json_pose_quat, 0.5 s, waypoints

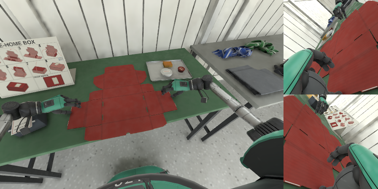R 512 -272 32, 27 39 -88, 17 88 45, 54, tips 15 11 124, 24 80 125, 6 80 125, -10 40 66, -22 39 60. L 509 279 32, 28 -38 -88, -19 88 -44, 54, tips 15 -11 124, 24 -80 126, 6 -81 125, -10 -40 66, -22 -39 60. Base. Head -11 46. Camera 111 -17 559, 62 -14 -77, -20 -98 2
{"right": {"position": [0.512, -0.272, 0.032], "rotation": [0.116, 0.117, 0.962, 0.218], "gripper": 0.054, "thumb": [0.015, 0.011, 0.124], "index": [0.024, 0.080, 0.125], "middle": [0.006, 0.080, 0.125], "ring": [-0.010, 0.040, 0.066], "little": [-0.022, 0.039, 0.060]}, "left": {"position": [0.509, 0.279, 0.032], "rotation": [0.119, -0.126, 0.961, -0.216], "gripper": 0.054, "thumb": [0.015, -0.011, 0.124], "index": [0.024, -0.080, 0.126], "middle": [0.006, -0.081, 0.125], "ring": [-0.010, -0.040, 0.066], "little": [-0.022, -0.039, 0.060]}, "base": [0.000, 0.000, 0.000], "head": [-0.199, 0.800]}

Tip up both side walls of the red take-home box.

{"right": {"position": [0.513, -0.267, 0.031], "rotation": [0.115, 0.117, 0.961, 0.224], "gripper": 0.039, "thumb": [0.019, 0.026, 0.123], "ring": [-0.010, 0.040, 0.065], "little": [-0.021, 0.040, 0.060]}, "left": {"position": [0.509, 0.276, 0.031], "rotation": [0.116, -0.126, 0.960, -0.221], "gripper": 0.040, "thumb": [0.020, -0.029, 0.123], "index": [0.024, -0.080, 0.125], "little": [-0.021, -0.040, 0.059]}, "base": [-0.010, -0.048, 0.064]}
